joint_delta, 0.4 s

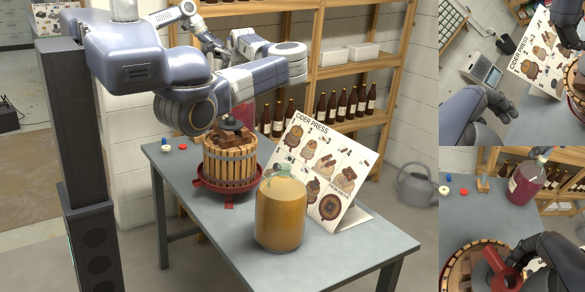R joints -15 97 -94 62 94 -67 30, 430 219 1117, -26 -12 -96, 60 75 -26, 31, tips 15 25 124, 24 70 125, 6 71 125, -10 43 56, -22 42 51. L joints 80 92 -78 72 115 -77 -48, 484 452 1172, 0 0 -100, -77 64 0, 50, tips 15 -14 125, 24 -79 126, 7 -79 126, -10 -40 66, -21 -39 60. Torso joints 689. Base. Camera -205 -901 1604, 41 79 -46, 89 -46 0

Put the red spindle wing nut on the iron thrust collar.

R482483503467498508464485t501513497i499493499m500492497r500500500l501499500 L500500500501500500500501t500500500m500500500l500500499 B500500500
